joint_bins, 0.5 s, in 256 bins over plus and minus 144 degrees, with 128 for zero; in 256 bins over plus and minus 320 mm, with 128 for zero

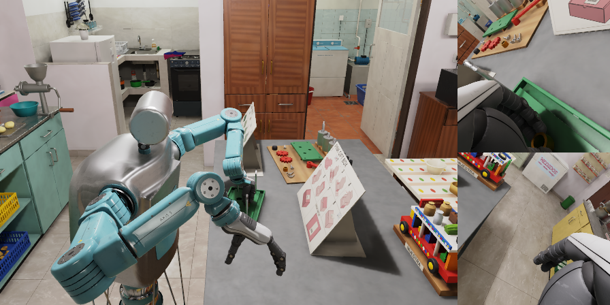R joints 129 70 -90 112 85 -85 43, 493 -330 282, 0 0 -100, 100 0 0, 96, tips 15 -12 123, 21 106 124, 4 106 125. L joints 114 57 -120 139 68 -104 157, 372 308 45, 0 -5 -100, -26 -96 5, 17, tips 15 -31 124, 23 -62 125, 7 -64 125. Torso joints 262. Base. Camera 582 -984 854, -20 89 -41, 98 22 -1

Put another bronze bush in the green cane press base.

128 128 128 128 128 128 128 255 128 128 128 128 128 128 128 128 128 127 125 127 128 127 126 131 4 128 128 128 128 128 128 128 128 128 128 128 128 128
